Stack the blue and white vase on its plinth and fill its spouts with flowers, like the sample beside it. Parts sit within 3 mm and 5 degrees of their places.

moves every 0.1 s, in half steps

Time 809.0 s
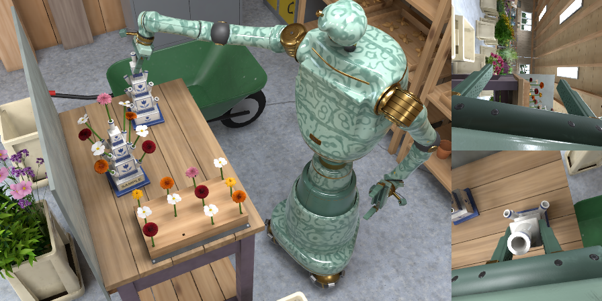C548 R393800631460591485465500594040e482774652 L623885513434481427505402520110e672823546

R501500498
hold
hold
R500500500
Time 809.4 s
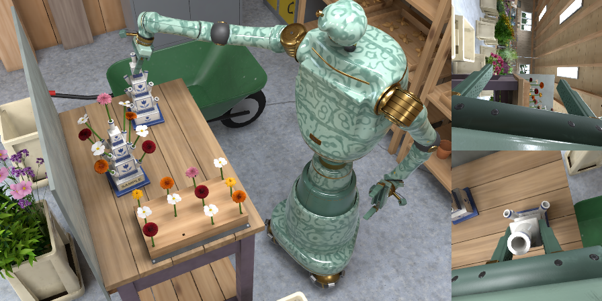C548 R393800630460591486465499594040e482774652 L623885513434481427505402520110e672823546

R500506500
R500510500
R500510500
R500510500
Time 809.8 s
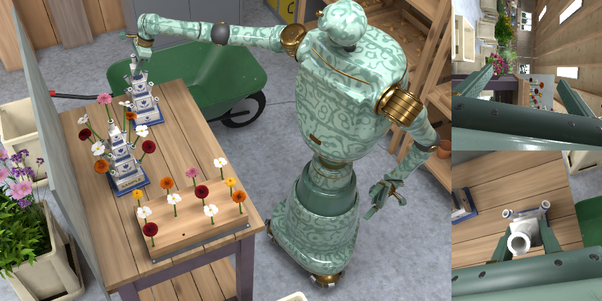C548 R393802630460591485465500594040e483775652 L623885513434481427505402520110e672823546

R502510501
R502510501
R500510500
R500508500
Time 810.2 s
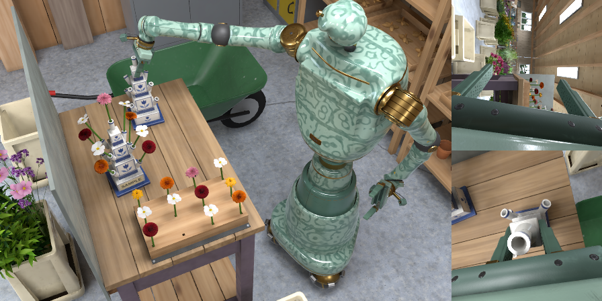C548 R393804630460591485465500594040e483776652 L623885513434481427505402520110e672823546

hold
hold
R500500500
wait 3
R500500500500500500520
